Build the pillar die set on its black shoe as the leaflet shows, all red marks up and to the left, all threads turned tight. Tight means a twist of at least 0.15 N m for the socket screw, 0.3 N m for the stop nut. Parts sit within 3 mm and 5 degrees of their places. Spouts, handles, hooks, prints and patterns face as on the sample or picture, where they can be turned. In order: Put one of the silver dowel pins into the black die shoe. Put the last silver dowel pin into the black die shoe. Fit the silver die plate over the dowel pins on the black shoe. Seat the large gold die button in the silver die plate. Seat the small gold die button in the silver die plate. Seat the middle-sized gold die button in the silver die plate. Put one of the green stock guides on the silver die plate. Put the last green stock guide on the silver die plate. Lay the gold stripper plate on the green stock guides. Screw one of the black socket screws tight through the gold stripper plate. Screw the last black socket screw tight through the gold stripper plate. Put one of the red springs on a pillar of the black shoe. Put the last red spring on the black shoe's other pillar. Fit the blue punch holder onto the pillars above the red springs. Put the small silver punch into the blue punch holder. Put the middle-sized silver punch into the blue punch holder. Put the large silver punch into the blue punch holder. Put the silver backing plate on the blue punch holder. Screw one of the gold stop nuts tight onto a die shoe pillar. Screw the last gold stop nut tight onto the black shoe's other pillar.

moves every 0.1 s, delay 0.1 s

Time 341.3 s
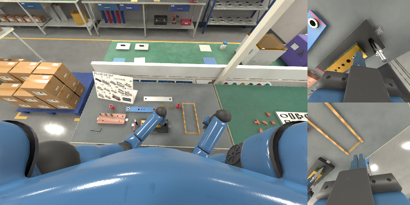C560 R594690307500600501582500443005e550652243 L511713322500600500576500435000e458650262 E500560

L500500500500443500500
L500500500500443500500
L500500500500443500500
L500500499500443500500
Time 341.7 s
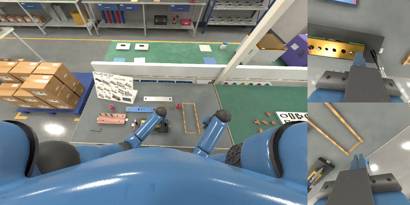C560 R594690307500600501582500443005e550652243 L511713322500600500600500505000e458650262 E500560

L500500499500444500500
L500500500500444500500
L500499500500443500500
L500499500500444500500
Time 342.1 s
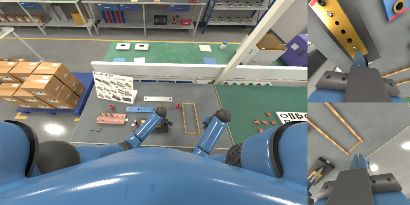C560 R594690307500600501582500443005e550652243 L511713322500600500561500579000e458650262 E500560

L500500500500452500500
L500501500500464500500
L499503500500480500500
L499505500
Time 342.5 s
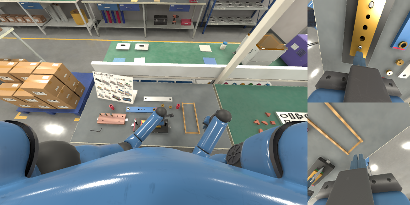C560 R594690307500600501582500443005e550652243 L511714322500600500491500600000e458650262 E500560

L500506499
L500506499500500500500
hold
hold
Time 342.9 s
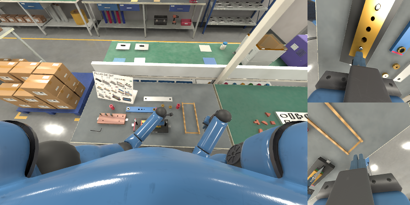C560 R595690307500600501582500443005e550652243 L511714323500600500488500599000e459650263 E500560

hold
L500506499500514500500
L500506499500528500500
L500506499499540500500
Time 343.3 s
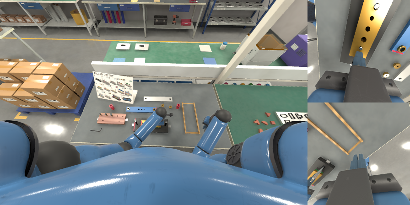C560 R594690307500600501582501443005e550652243 L511714323500600501496499600000e459650262 E500560

L500506499499548500500
L500507499499551500500
L500507499500552500500
L500507499500553500500
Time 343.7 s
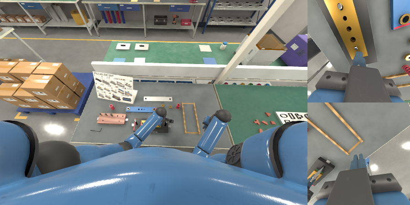C560 R594690307500600501582501443005e550652243 L511714323500600500566500575000e459650263 E500560

L499507500499553500500
L499507500499552500500
L499506500500552500500
L500506500500553500500
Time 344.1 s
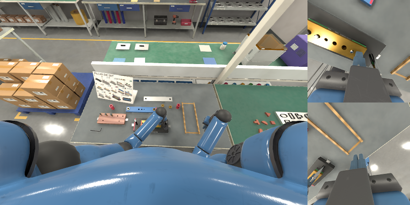C560 R594690307500600501582501443005e550652244 L511714323500600500599500516000e459650263 E500560

L500506500500553500500
L500507500500552500500
L500507500500551500500
L500506500500544500500
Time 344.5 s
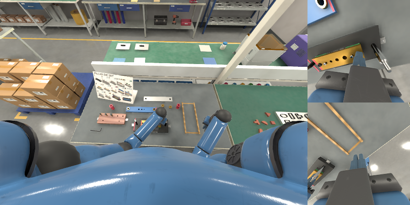C560 R595690307500600501582501443005e550652244 L511714323500600500575500434000e459650263 E500560

L499507500500534500500
L499507501500519500500
hold
L499506501500502500500
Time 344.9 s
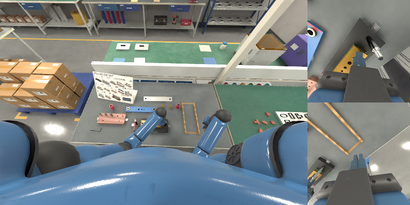C560 R594690307500600501582501443005e550652244 L511714322500600500544500410000e458650263 E500560

hold
hold
L499502501
L499499502
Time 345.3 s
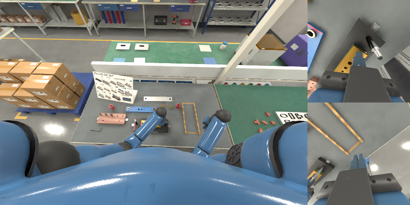C560 R594690307500600501582501443005e550652243 L511714322500600500542500409000e459650263 E500560

L499497502
L500496501500500500522
hold
hold
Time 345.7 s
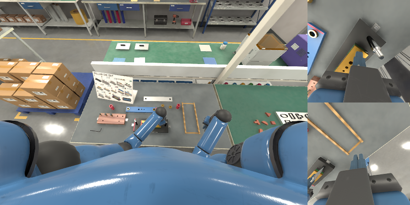C560 R594690307500600501582500443005e550652243 L511713322500600500542500409000e458650262 E500560

L500500499
hold
hold
hold
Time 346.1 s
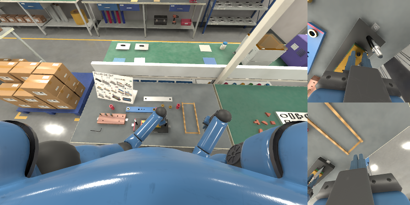C560 R594690307500600501582501443005e550652243 L511713322500600500542500409022e458650262 E500560

L500503500
L500506500
L500505500
L500504500
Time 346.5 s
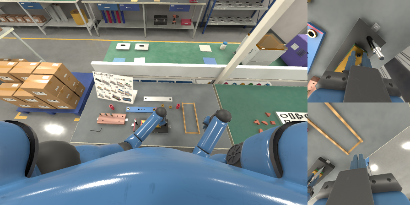C560 R594690307500600501582500443005e550652243 L511715322500600500542500409022e459650262 E500560

hold
hold
L500500500500500500478
hold
hold
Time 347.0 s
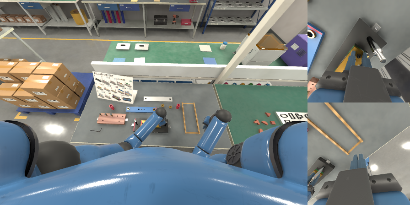C560 R594690307500600501582500443005e550652243 L511716322500600500542500409022e459650262 E500560

hold
hold
hold
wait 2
L500500500500509500500
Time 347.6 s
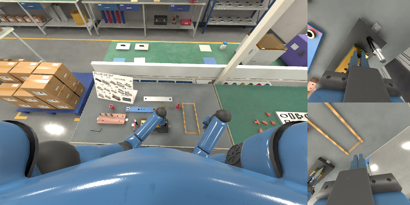C560 R594690307500600501582501443005e550652243 L511716322500600500542500409012e459650262 E500560

L500500500500520500500
L500500500500527500500
L499500500500528500500
L499500500500518500500
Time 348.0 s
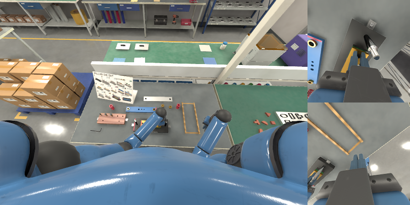C560 R594690307500600501582500443005e550652243 L511716322500600500518500402012e459650262 E500560

hold
hold
L500500500500512500500
L500500500500522500500
